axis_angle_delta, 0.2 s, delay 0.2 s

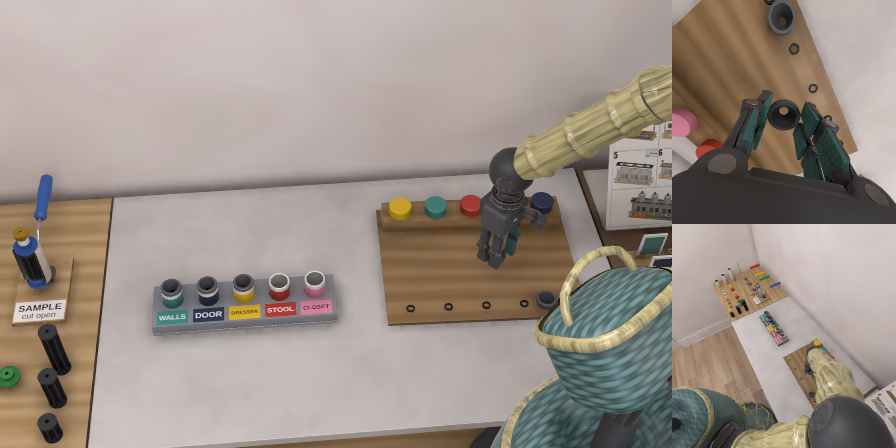R 566 -332 122, 0 0 -100, -17 99 0, 39. Base. Camera -207 633 1551, 54 -39 -75, -59 -81 0

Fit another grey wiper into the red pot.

position: 5.2 8.6 0.1; rotation: 0.04 -0.02 1.00 11.1; gripper: 3.5
base: 0.0 0.0 0.0
